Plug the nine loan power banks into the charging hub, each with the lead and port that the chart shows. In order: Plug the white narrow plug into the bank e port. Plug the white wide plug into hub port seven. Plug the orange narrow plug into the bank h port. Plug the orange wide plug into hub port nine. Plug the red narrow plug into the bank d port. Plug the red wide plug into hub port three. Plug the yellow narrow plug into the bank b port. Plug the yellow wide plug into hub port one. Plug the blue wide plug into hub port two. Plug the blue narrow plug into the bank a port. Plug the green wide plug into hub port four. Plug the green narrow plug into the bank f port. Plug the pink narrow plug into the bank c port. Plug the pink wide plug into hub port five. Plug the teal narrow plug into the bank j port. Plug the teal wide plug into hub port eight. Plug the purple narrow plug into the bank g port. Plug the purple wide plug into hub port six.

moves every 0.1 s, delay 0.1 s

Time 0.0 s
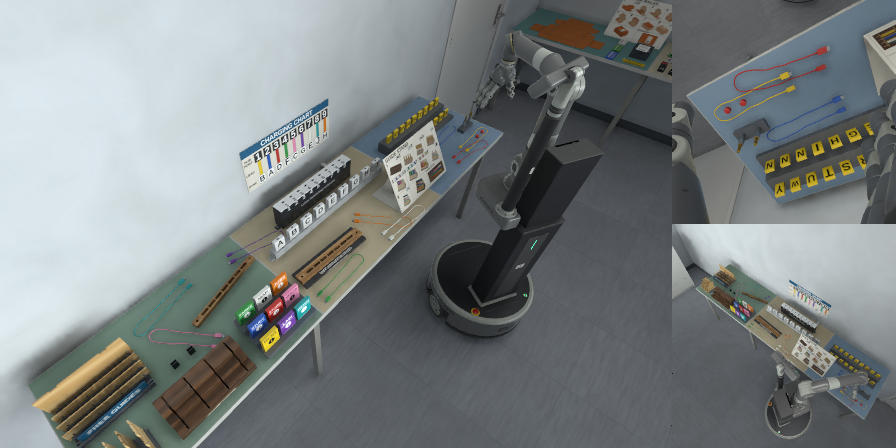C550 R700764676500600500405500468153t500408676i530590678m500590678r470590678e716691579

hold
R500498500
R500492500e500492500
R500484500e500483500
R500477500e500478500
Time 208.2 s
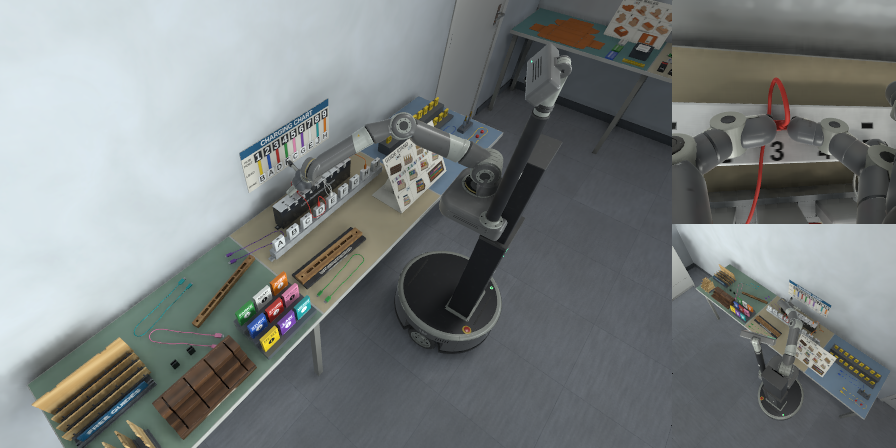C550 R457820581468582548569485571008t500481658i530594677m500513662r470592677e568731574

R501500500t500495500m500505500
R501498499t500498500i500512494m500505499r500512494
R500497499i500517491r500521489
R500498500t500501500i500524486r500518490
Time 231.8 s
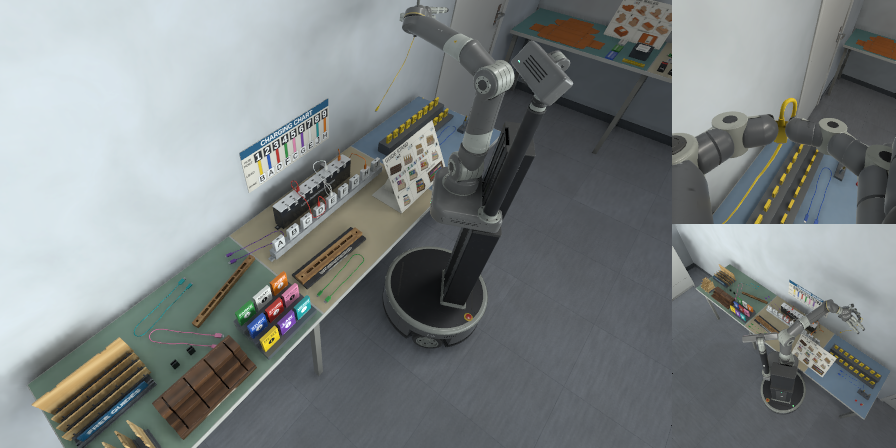C550 R593673691523532592597495477006t500483659i530608671m500511660r470606672e633666547

hold
hold
hold
hold
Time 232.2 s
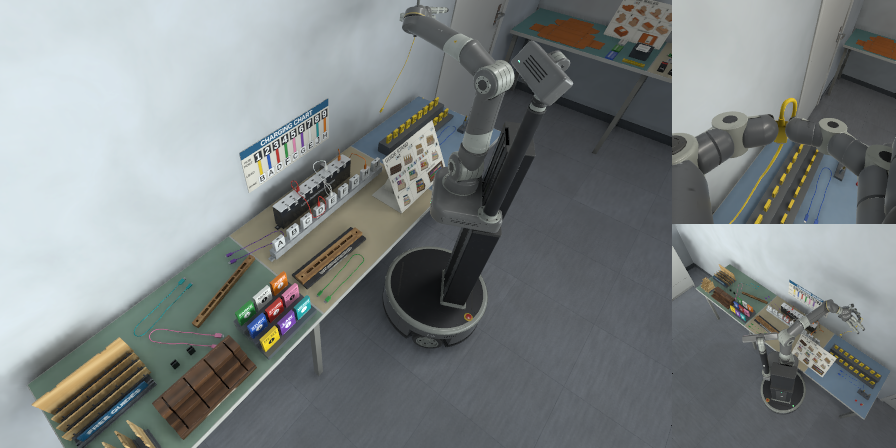C550 R593673691523532592597495477006t500483659i530608671m500511660r470606672e633666547

hold
hold
hold
hold
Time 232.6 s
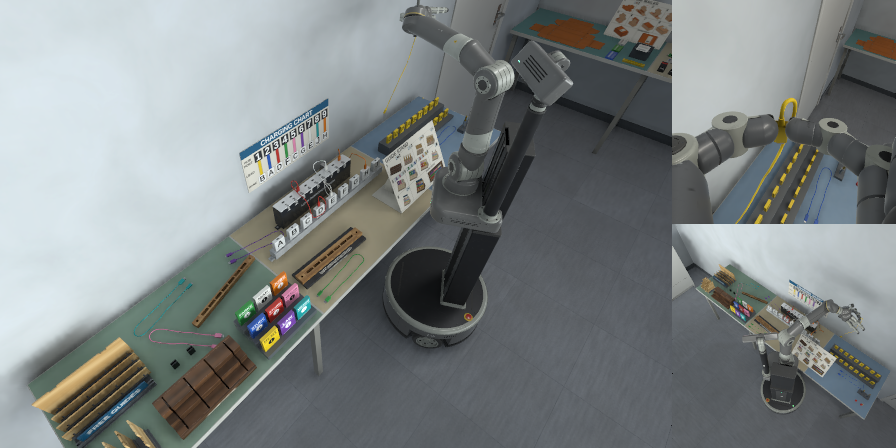C550 R593673691523532592597495477006t500483659i530608671m500511660r470606672e633666547

Rt500505497m500493497
hold
hold
hold
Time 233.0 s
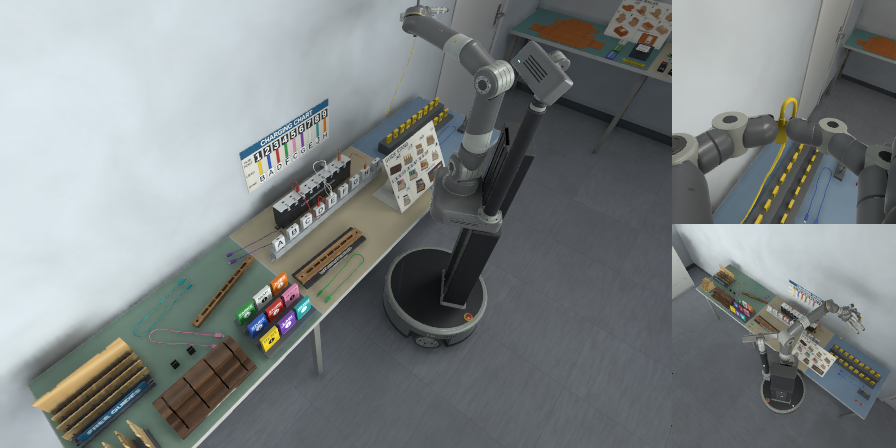C550 R593673691523532592597495477005t500483658i530608671m500511661r470606672e633666547

hold
hold
hold
hold
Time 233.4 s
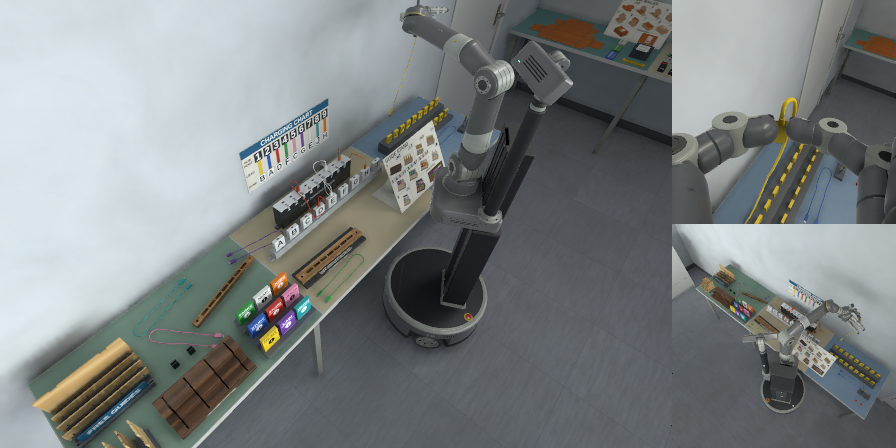C550 R593673691523532592597495477005t500483658i530608671m500511661r470606672e633666547

hold
hold
hold
hold
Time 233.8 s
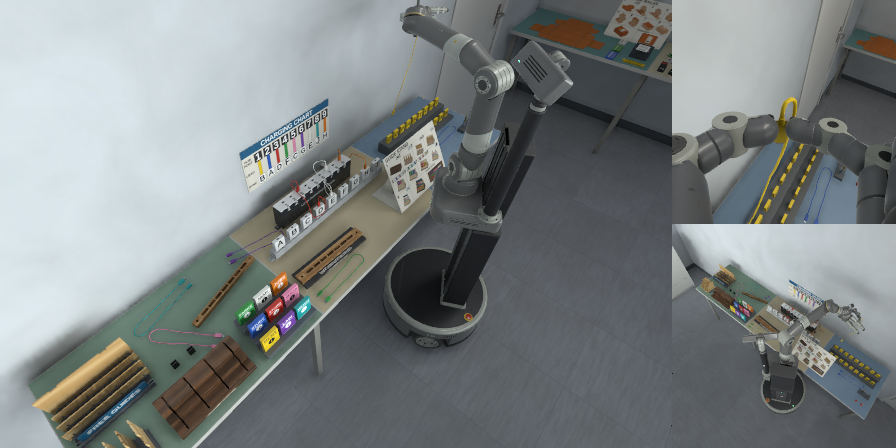C550 R593673691523532592597495477005t500483658i530608671m500511661r470606672e633666547

hold
hold
hold
hold
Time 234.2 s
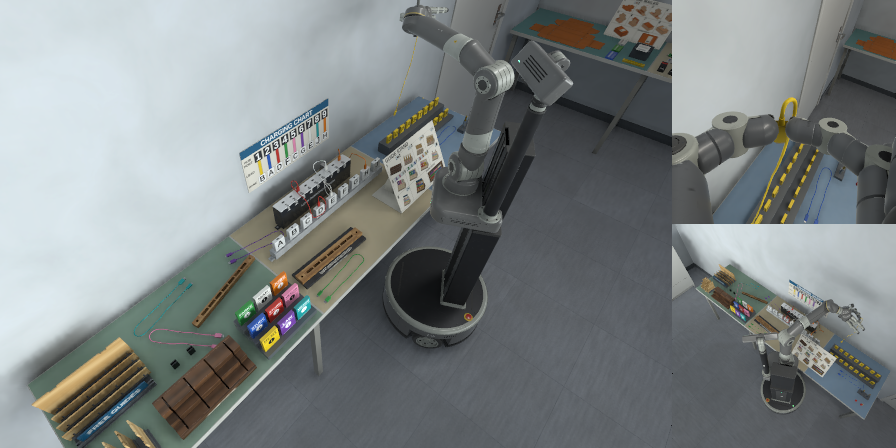C550 R593673691523532592597495477005t500483658i530608671m500511661r470606672e633666547

hold
hold
hold
hold
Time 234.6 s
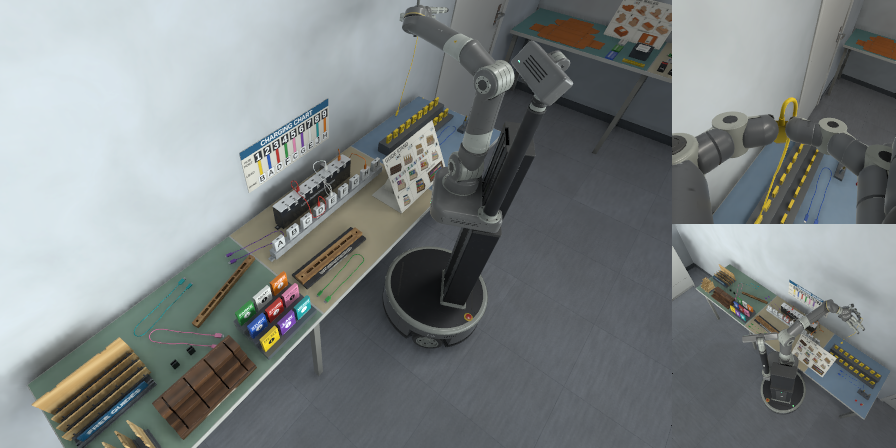C550 R593673691523532592597495477005t500483658i530608671m500511661r470606672e633666547

hold
hold
hold
hold
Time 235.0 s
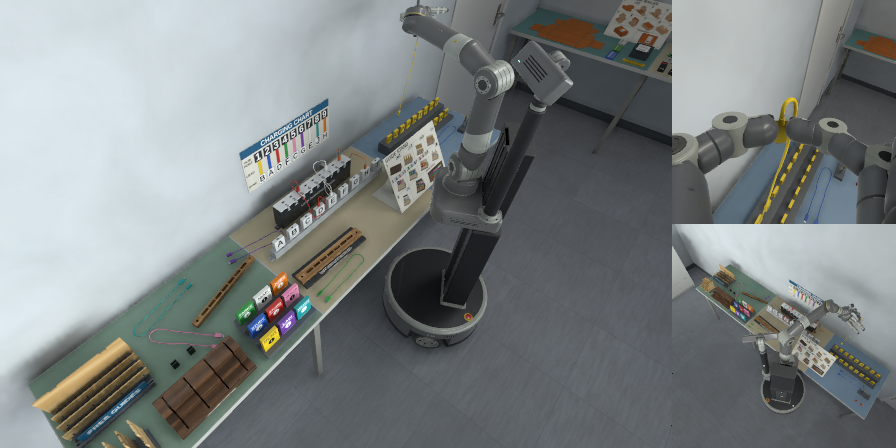C550 R593673691523532592597495477005t500483658i530608671m500511661r470606672e633666547

hold
hold
hold
hold
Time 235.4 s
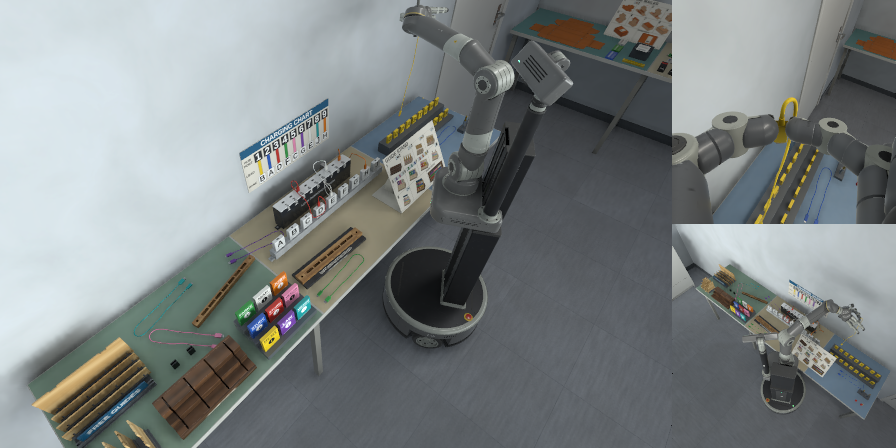C550 R593673691523532592597495477005t500483658i530608671m500511661r470606672e633666547

hold
hold
hold
hold
